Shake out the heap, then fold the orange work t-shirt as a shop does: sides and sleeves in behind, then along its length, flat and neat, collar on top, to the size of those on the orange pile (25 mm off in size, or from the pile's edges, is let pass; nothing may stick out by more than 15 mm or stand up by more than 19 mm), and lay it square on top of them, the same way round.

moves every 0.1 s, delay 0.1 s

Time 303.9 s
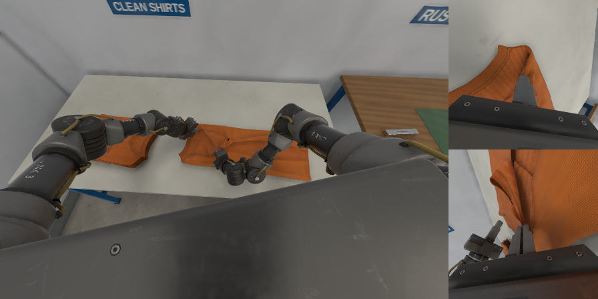C562 R488683344458556572528583451002e557604331 L462682379527582550568447551000e407589307 E488562

R500500500500500500514
hold
hold
hold
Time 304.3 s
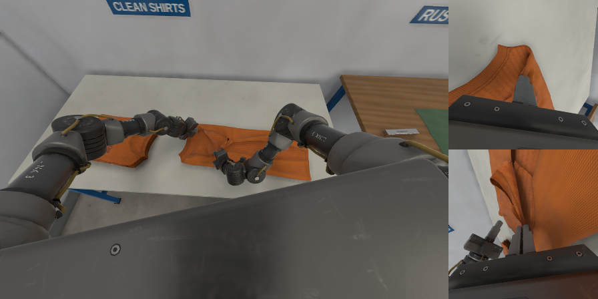C562 R488683344458556572528583451015e557603331 L462682379527582550568447551000e406589307 E488562

R501500500500500500517
R500499500
R500497500e503502499
R500496499e504504498
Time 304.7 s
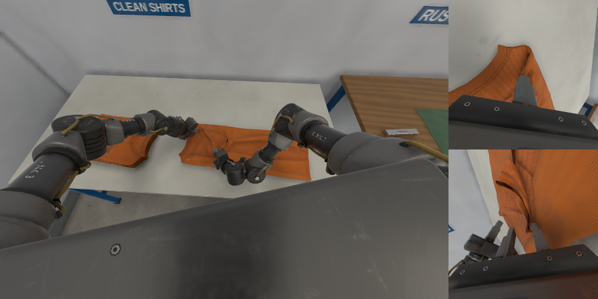C562 R488683344458556572528583451033e558604331 L462682379527582550568447551000e406589307 E488562

R502496497e505504498
R503495495e502503498
R504495494e501503497
R503496495e500502498
